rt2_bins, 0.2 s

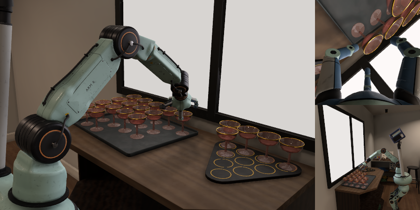R 693 115 141, 57 42 -71, 57 41 71, 95, tips 0 -32 147, 58 33 147, -58 34 147. Base. Camera -383 -818 581, 67 69 -28, 72 -70 2

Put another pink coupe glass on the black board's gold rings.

0 132 131 120 128 128 128 84 128 128 128 128 128 128 128 128 128 128 128 128
